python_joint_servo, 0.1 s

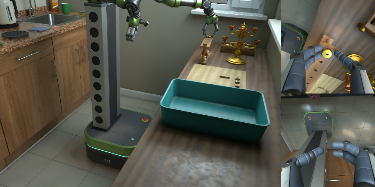R joints -4 -46 130 40 -91 91, 141 -146 982, -13 -1 -99, 6 -100 1, 19, tips 0 -19 130, 12 18 131, -12 17 130. L joints 31 9 77 6 -46 170, 522 471 915, 0 0 -100, 92 40 0, 30, tips 0 24 146, 12 -23 147, -12 -23 146. Torso joints 822. Base. Camera 683 -1462 1376, -30 83 -46, 93 35 3
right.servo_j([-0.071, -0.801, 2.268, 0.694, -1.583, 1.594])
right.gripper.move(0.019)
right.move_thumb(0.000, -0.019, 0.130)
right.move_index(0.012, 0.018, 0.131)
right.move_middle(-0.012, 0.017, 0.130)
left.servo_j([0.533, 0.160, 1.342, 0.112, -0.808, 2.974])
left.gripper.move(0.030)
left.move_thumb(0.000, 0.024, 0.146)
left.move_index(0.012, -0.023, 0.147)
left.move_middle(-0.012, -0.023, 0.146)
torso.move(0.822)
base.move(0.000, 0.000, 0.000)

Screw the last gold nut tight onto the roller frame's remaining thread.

right.move_index(0.012, 0.018, 0.130)
right.move_middle(-0.012, 0.018, 0.130)
left.servo_j([0.525, 0.165, 1.338, 0.098, -0.815, 2.986])
left.gripper.move(0.020)
left.move_thumb(0.000, 0.018, 0.146)
left.move_index(0.012, -0.019, 0.147)
left.move_middle(-0.012, -0.019, 0.146)
